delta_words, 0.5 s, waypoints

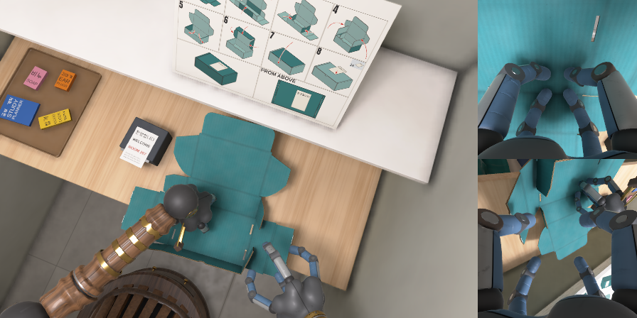R 85 930 -60, -37 71 60, -30 -70 64, 100, tips 0 -60 179, 60 0 179, 0 60 179, -60 0 179. L -141 1113 87, 0 100 0, -85 0 -53, 38, tips 0 29 179, 29 0 179, 0 -28 179, -29 0 179. Base. Camera 1134, 0 97 22, 100 0 0

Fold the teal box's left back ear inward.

R left 26 down 9 away 18 tipnear 9 ccw 3 tipright 5 close 30t500517500i484500500m500484500r517500500 L left 13 up 21 cw 1 open 59t500526500i535502500m498461500r469498500 B500500500
